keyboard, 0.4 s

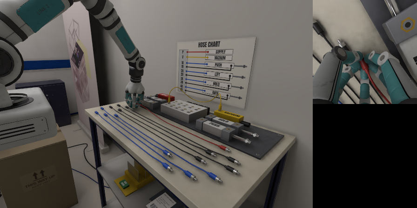R -134 299 923, -13 98 16, 65 21 -73, 17, tips 0 -19 145, 11 -4 146, 8 11 146, -10 13 146, -14 -4 147. Base. Camera 324, 0 30 95, 100 1 0

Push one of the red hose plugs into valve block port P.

> d1 r10 s1 x16
